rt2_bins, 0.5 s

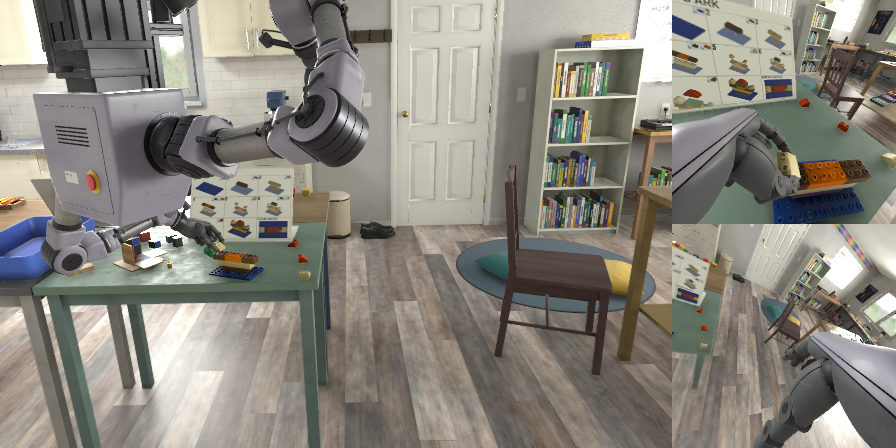R 278 -354 565, 0 0 -100, 100 0 0, 96, tips 15 -12 123, 26 105 124, 5 106 125, -16 106 122, -40 102 103. L 447 258 88, 18 -66 -73, -92 -37 11, 16, tips 15 -25 124, 22 -66 126, 5 -45 63, -12 -43 55, -28 -40 51. Base. Camera -571 -1009 668, 76 57 -31, 59 -81 -3

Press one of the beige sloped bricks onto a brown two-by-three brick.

0 128 128 128 128 128 128 0 128 128 128 128 128 128 128 128 128 128 128 128 128 128 128 125 126 126 127 132 131 255 128 128 128 128 128 128 128 128 128 128 128 128 128 128 128 128 128 128
